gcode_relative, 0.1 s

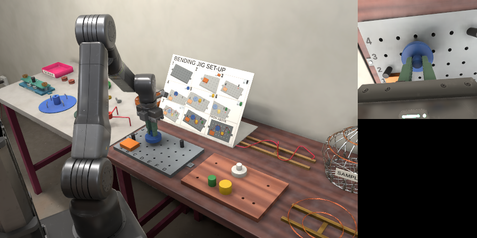R 405 362 67, 0 0 -100, 35 -93 0, 19. Base. Camera -47 -874 881, 37 78 -50, 88 -46 -8

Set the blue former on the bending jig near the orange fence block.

G91 G1 X0.1 Y-0.3 Z-1.9 A0.0 B0.0 C0.0 S0.0
